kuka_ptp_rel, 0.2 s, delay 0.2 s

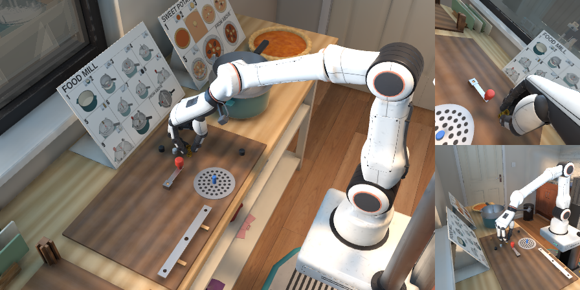R joints 2 0 117 17 36 -49, 603 53 50, 0 0 -100, 94 34 0, 7, tips 21 52 176, 34 80 178, 9 81 177, -14 57 90, -30 56 81. Torso joints 368. Camera 67 851 999, 34 -63 -70, -88 -47 -1

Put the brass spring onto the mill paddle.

PTP_REL {A1 0.07, A2 -0.70, A3 -1.06, A4 -1.67, A5 1.89, A6 0.82}
GRIP(0.0)
SET_ring({ring_x -0.9, ring_y 1.0, ring_z -2.6})
SET_little({little_x -0.6, little_y 1.0, little_z -2.8})
